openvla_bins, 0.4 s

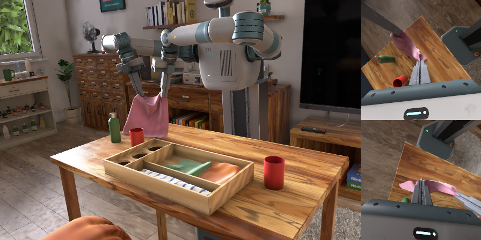R -191 -124 1446, 30 92 26, 85 -13 -52, 2. L -73 -114 1347, -15 85 51, 93 -6 37, 2. Base. Camera 460, -6 -96 -28

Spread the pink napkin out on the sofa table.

104 106 102 130 138 123 9 105 111 102 122 129 127 0 128 128 128
